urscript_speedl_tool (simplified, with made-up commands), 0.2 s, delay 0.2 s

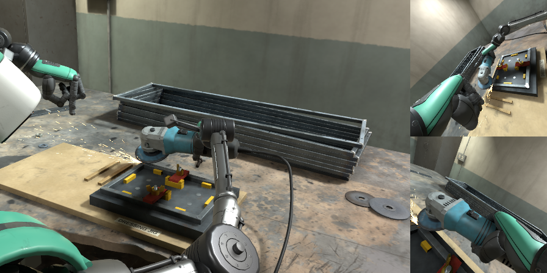R 6 402 947, -17 89 41, 9 -40 91, 18, tips 17 30 121, 20 70 123, 4 58 121, -12 64 120, -27 69 109. L -306 295 912, 23 97 7, -92 24 -31, 0, tips 21 -44 80, 18 -45 124, 6 -44 74, -10 -40 66, -23 -38 60. Base. Camera 500, 2 35 94, 100 -7 0

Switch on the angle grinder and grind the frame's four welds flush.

right: speedl(in_tool([0.000, 0.000, 0.000, 0.00, 0.00, 0.00]), a=5)
right: rq_move(245)
right: set_thumb([0.000, 0.000, 0.000])
right: set_index([0.000, 0.000, 0.000])
right: set_middle([0.000, 0.000, 0.000])
right: set_ring([0.000, 0.000, 0.000])
right: set_little([0.000, 0.000, 0.000])
left: speedl(in_tool([0.000, 0.000, 0.000, 0.00, 0.00, 0.00]), a=5)
left: rq_move(255)
left: set_thumb([0.000, 0.000, 0.000])
left: set_index([0.000, 0.000, 0.000])
left: set_middle([0.000, 0.000, 0.000])
left: set_ring([0.000, 0.000, 0.000])
left: set_little([0.000, 0.000, 0.000])
set_base([0.000, 0.000, 0.00])
